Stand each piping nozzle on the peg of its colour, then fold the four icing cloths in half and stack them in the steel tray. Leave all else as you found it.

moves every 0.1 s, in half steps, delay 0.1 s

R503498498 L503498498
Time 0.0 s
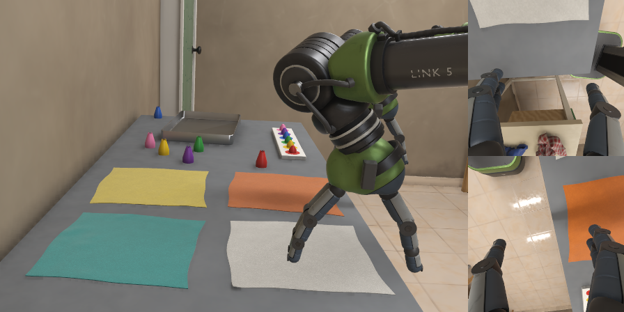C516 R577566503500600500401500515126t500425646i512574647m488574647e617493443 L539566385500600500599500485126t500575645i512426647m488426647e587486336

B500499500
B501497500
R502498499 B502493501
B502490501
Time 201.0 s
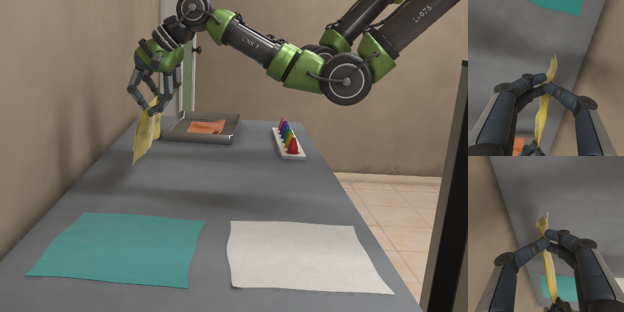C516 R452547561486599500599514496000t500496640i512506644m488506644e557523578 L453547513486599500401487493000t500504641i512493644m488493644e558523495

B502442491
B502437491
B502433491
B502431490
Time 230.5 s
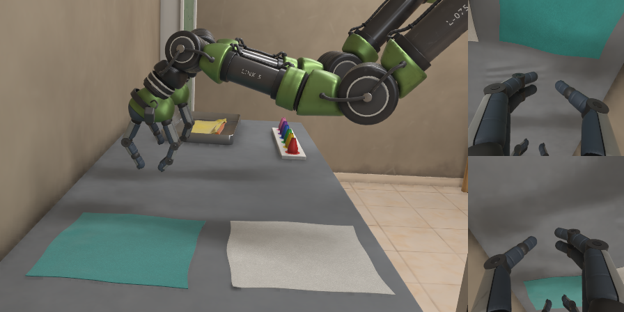C516 R462569526500600500599500488028t500477646i512522646m488522646e565525539 L459569478500600500400500498028t500523645i512479646m488478646e560525455

B494561503
B495558503
B495555502
B495550501
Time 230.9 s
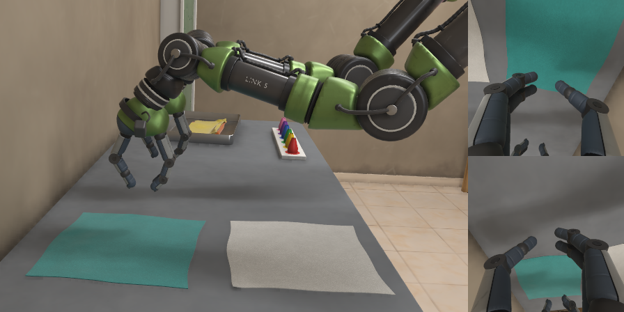C516 R463569499500600500599500488028t500477646i512522646m488522646e565525512 L460569451500600500400500497028t500523645i512479646m488478646e561525428

B496546501
B497542502
B497537502
B497532501
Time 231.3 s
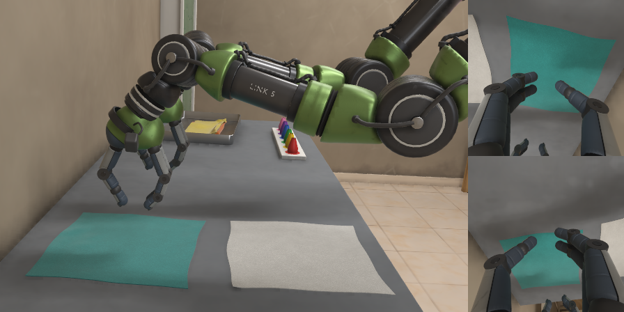C516 R464569478500600500599500489028t500477646i512522646m488522646e566525491 L461569430500600500400500497028t500523645i512479646m488478646e562525407

B497528501
B498523501
B498517501
B499512500
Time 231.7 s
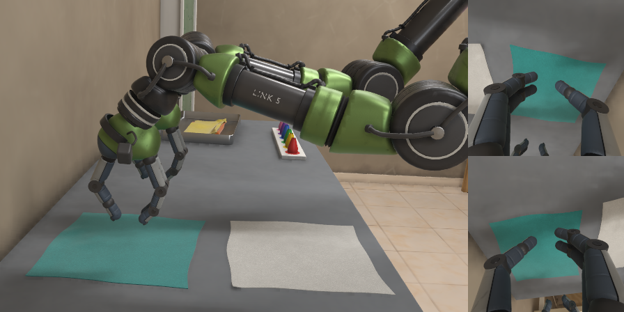C516 R464569465500600500599500489028t500477646i512522646m488522646e566525479 L462569417500600500400500497028t500523645i512479646m488478646e563525395

B499507500
hold
hold
hold
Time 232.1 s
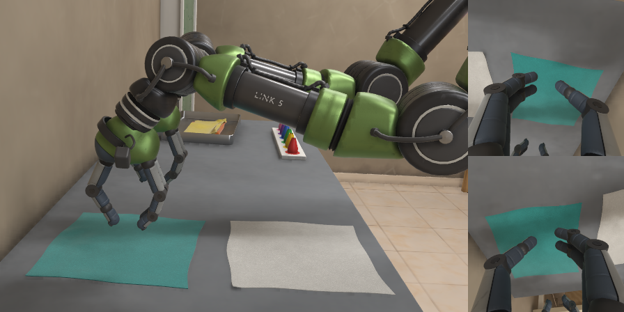C516 R464569462500600500599500489028t500477646i512522646m488522646e567525476 L462570413500600500400500497028t500523645i512479646m488478646e563525392

hold
hold
hold
R500502500 L500502500
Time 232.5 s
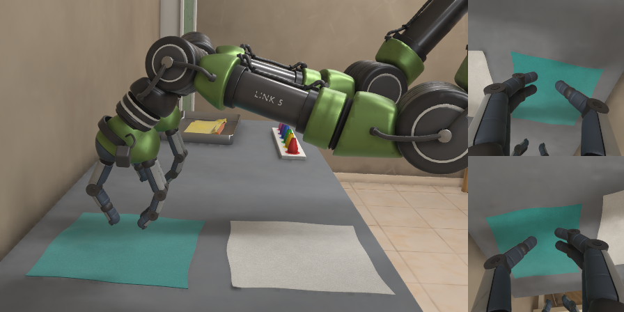C516 R464569462500600500599500489028t500477646i512522646m488522646e567525476 L462569414500600500400500497028t500523645i512479646m488478646e563525392

R496506504 L496506502
R490514506 L490514504
R486522509 L484520507500502500500
R482528511 L480528509
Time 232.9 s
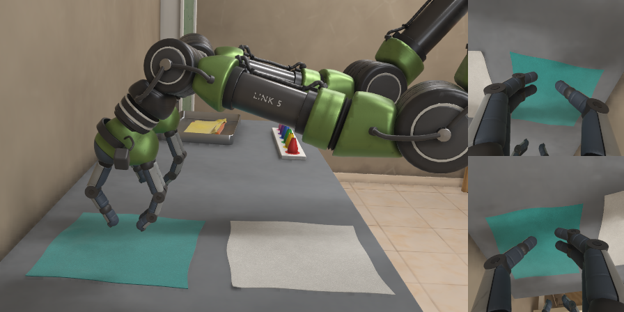C516 R464570463500600500599500489028t500477646i512522646m488522646e566525476 L462571414501600500400501497028t500523645i512479646m488478646e562524392

R480534511 L478532509
R480538513 L478536509500502500500
R482540511500500500500 L478538509
R484540511 L482540507500504500500
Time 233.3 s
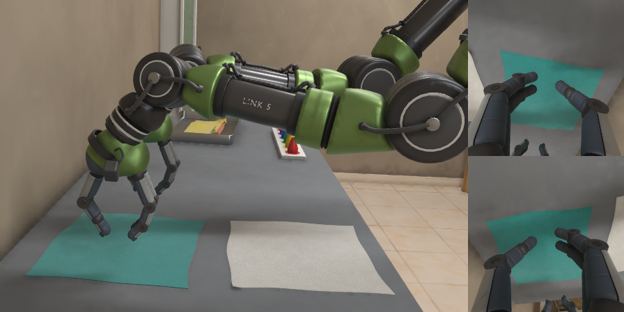C516 R460576464500600500599500489028t500477646i512522646m488522646e564523476 L458576415501600500400501498028t500523645i512479646m488478646e559521393

R486540509 L486540507
R490542508 L490542504
R492542506500498500500 L492542502
R496542504 L494540502
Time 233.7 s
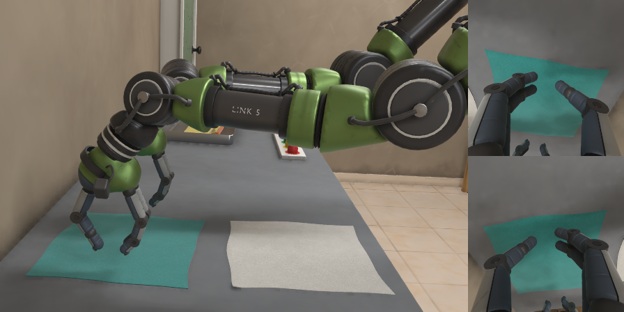C516 R458582466501600500599499489028t500477646i512522646m488522646e561520477 L455583416501600500400501499028t500523645i512479646m488478646e555518394

R500538502 L498538500
R502530500500500500500 L500530500
R502520500 L502522500
hold
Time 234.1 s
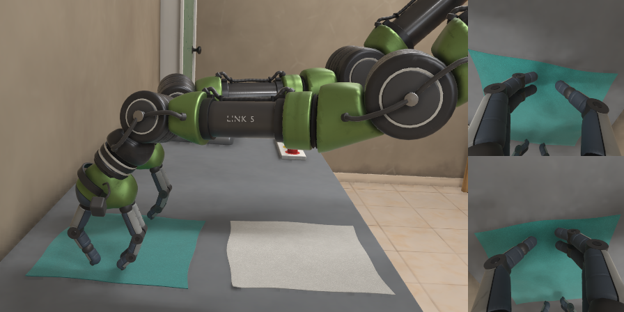C516 R457589466501600500599499490028t500477646i512522646m488522646e559518477 L454589417501600500400501499028t500523645i512479646m488478646e553515394

L504504500500502500500
R504500500
hold
hold
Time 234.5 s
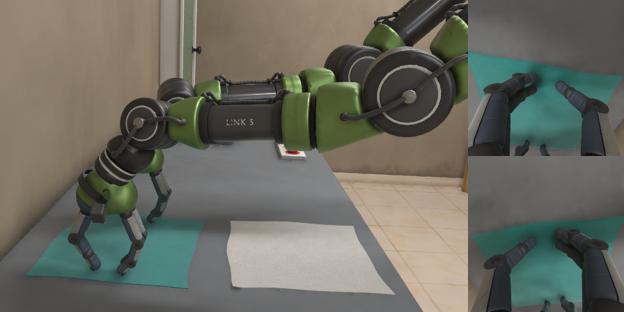C516 R457591466501600500599499490028t500477646i512522646m488522646e558518477 L454591417501600500400501500028t500523645i512479646m488478646e552515395

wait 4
R502496500
hold
hold
R504500500
R504502500 L504502500
R504506500 L504506500
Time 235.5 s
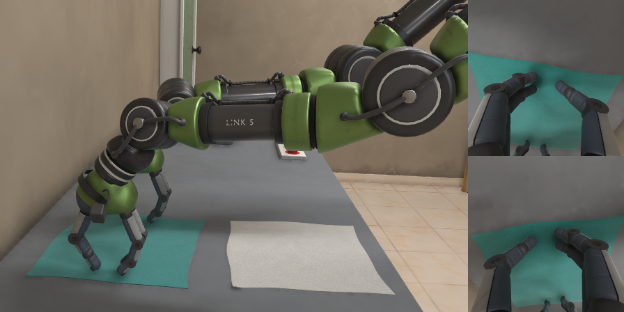C516 R457591466501600500599499490028t500477646i512522646m488522646e558518477 L454591417501600500400501500028t500523645i512479646m488478646e552515395

R502506500 L504508500
R502508500 L502508500
R502508500 L504508498
Lt500500501
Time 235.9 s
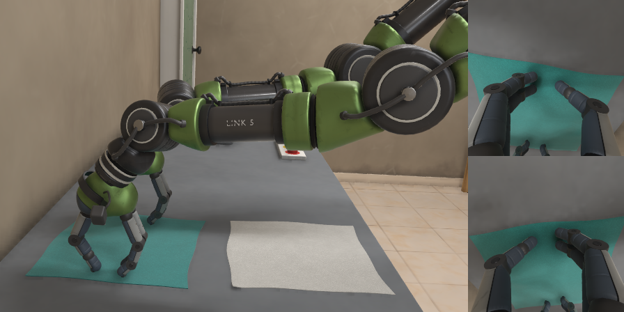C516 R457591466501600500599499490028t500477646i512522646m488522646e558518477 L454592417501600500400501500028t500523645i512478646m488478646e552514395

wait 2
Rt500499500 L504508500
Lt500501501i500500501
R504506500i500499501m500500501
Rt500502500i500499500m500499500 Lt500498500i500502500m500501500
Rt500509498i500494499m500494499 Lt500493498i500506499m500505499
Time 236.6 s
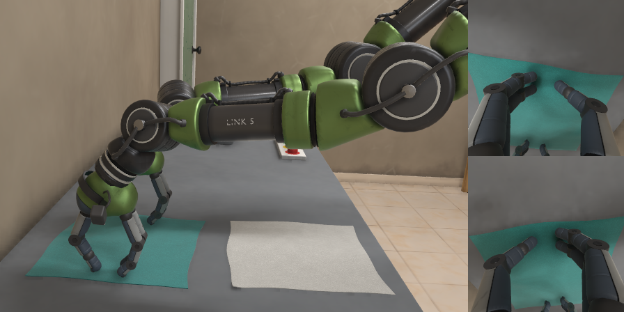C516 R457591466501600500599499490028t500477645i512522646m488522646e557517477 L453592417500600500400500500027t500522646i512478647m488478646e552513395

Rt500515495i500489497m500490497 Lt500489496i500509497m500508498
Rt500515495i500488497m500488497 L506506498t500490497
Rt500512495i500486496m500488496 Lt500489496i500512497m500508497
Rt500505499i500490498m500493499 Lt500494498i500510498m500506498
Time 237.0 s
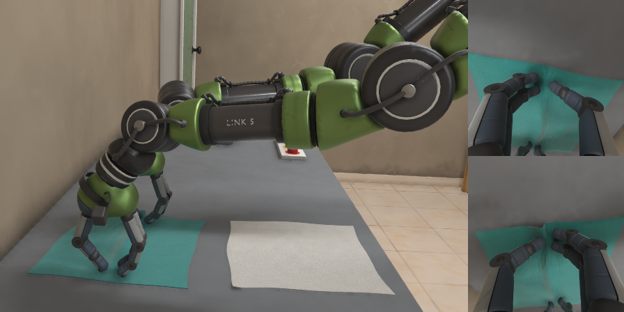C516 R457592466501600500599499490006t500491641i512516645m488513644e557517477 L454592417501600500400501500012t500512642i512481645m488485645e551513395

L500504500t500496499
R502502500t500499502i500498501m500498501 L502504500t500507504i500497502m500495503
R502504500t500497502i500500501m500499501 L502504500t500510505i500497503
Rt500496502i500501501m500500501 Li500496503
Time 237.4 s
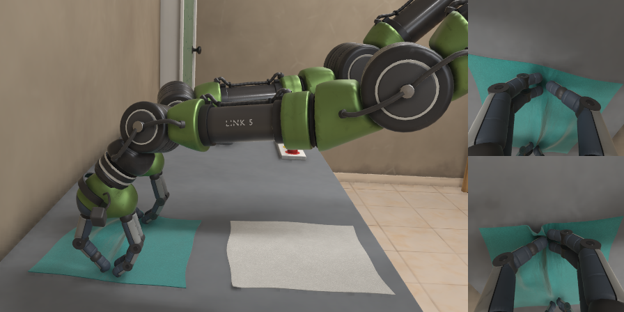C516 R457592466501600500599499490000t500493641i512510644m488511644e558517477 L454592417501600500400501500006t500510643i512486644m488488644e551513395

R502506502t500496502i500502501m500501501 Lt500508503i500496503m500496502
Rt500496502i500503502m500502502 L504508500t500508503m500496502
Rt500497502 Lt500505502i500499502m500499501
Rt500496502i500504502m500503502 Lm500499501
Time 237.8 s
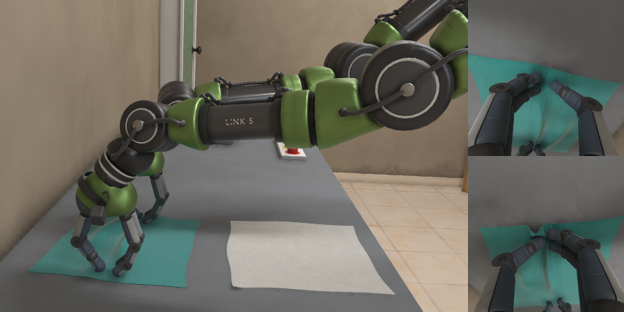C516 R457592466501600500599499490003t500490643i512510644m488511645e557517477 L453592417501600500400501500013t500515645i512485646m488485646e551513395

Ri500503502 Lt500498500i500501500m500501500
Rt500501500i500500501m500499500 Lt500492497i500505498m500505498
Rt500504499i500497500m500497500 L504508500t500486494i500510496m500510496
Ri500498500
Rt500508497i500494498m500494498 L502504500t500487493i500514495m500511495
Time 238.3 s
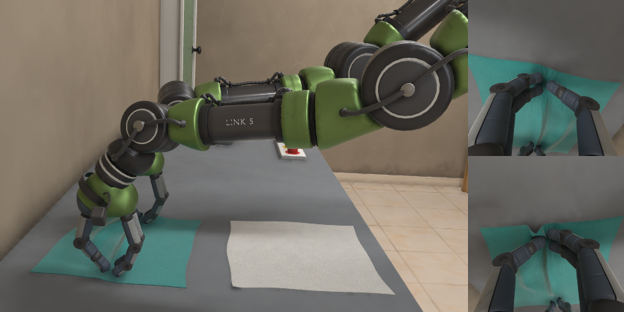C516 R457592466501600500599499490002t500491643i512510645m488511645e557517477 L454592417501600500400501500000t500506642i512488645m488491644e551513395

R502506502t500508497i500493498m500492498 Lt500491496m500508497
R500500500m500493498 Lt500510506i500496504m500494504
L502498500t500506504i500496502m500496502
Rm500494498 Lt500498500i500503500m500503500
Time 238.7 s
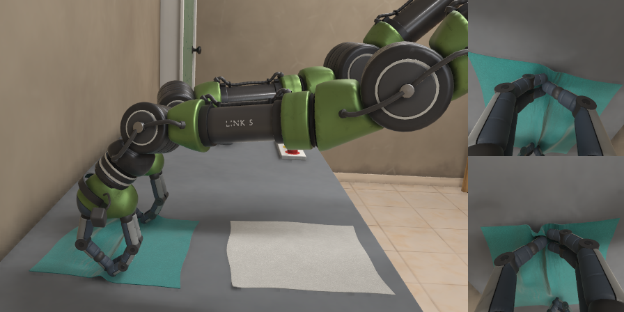C516 R457592466501600500599499490000t500493643i512509645m488509645e557517477 L454592417501600500400501500000t500505642i512493644m488493644e551513395

Rt500507497 Lt500487493i500509496m500509496
Lt500488494i500508497
Lt500510504i500494503m500494503
Rt500504499i500496499m500496499 Lt500511505i500492504
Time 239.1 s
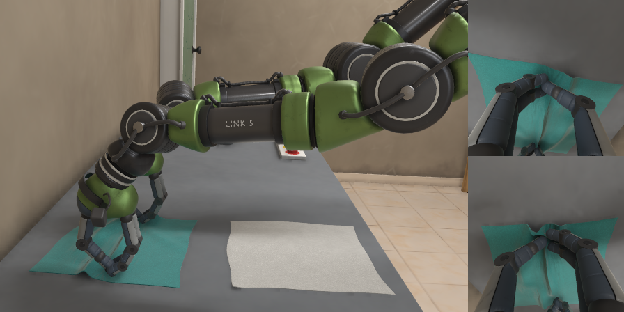C516 R456592466501600500599499490000t500493643i512509645m488509645e557517477 L454592417501600500400501500000t500502641i512495643m488495643e552514395

Rt500512494i500490496m500490496 Li500491504m500493503
R504502502t500520488i500483492m500482492 L504498500t500507503i500492504m500494503
Rt500522486i500481491m500481491 L504496500i500491503m500494502
L506490500t500506502i500491503m500494502
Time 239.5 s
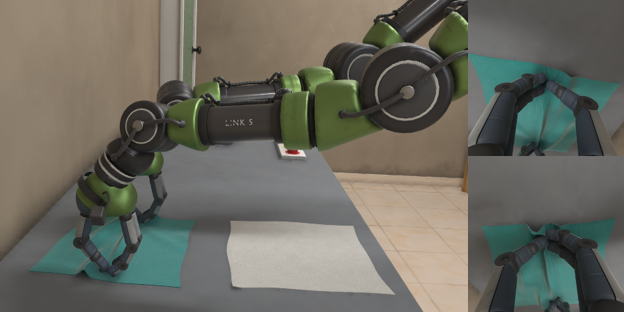C516 R456592466501600500599499490000t500494642i512508645m488508645e557517477 L453592417501600500400501500001t500510645i512491646m488491646e552514395

L504486498t500515501i500483502m500485501
L504482498t500520500i500474500m500482500
L500480500t500523499i500474498m500481499
L500480500t500513499i500488498
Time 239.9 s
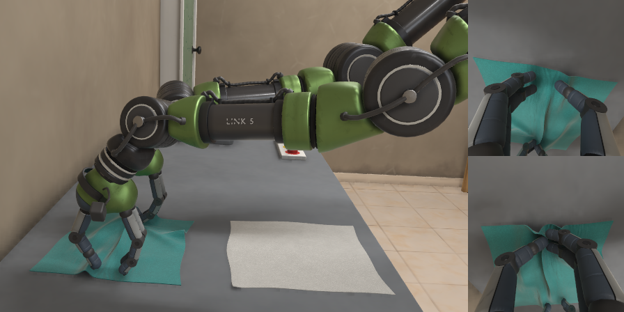C516 R456592466501600500599499490000t500495642i512508645m488507644e557517477 L454590417501600500400501500036t500526646i512471648m488476647e552515395

L496480500i500498500
L494482500i500503500
L494486500i500503500
L494490500
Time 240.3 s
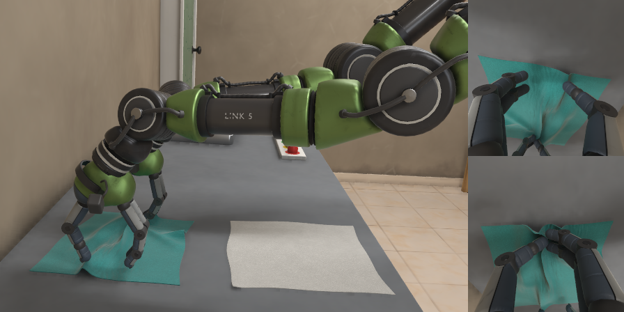C516 R456592466501600500599499490000t500495642i512508645m488507644e558517477 L453587417501600500400501500053t500535645i512464647m488466646e552514395

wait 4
L502498500
hold
hold
hold
